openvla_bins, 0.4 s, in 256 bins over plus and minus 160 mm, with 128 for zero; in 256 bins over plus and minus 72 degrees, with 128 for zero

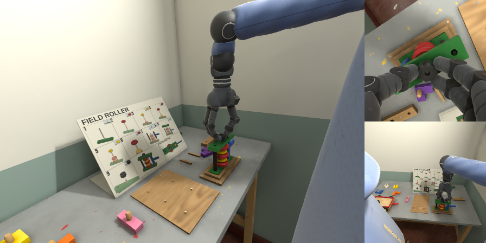R 150 45 647, 7 94 32, -94 17 -28, 19, tips 0 -21 177, 15 21 179, -15 20 178. Base. Camera 423, -7 -94 -32

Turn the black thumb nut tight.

128 128 127 132 192 150 7 128 128 128 128 128 128 128 128 128 128 128 128
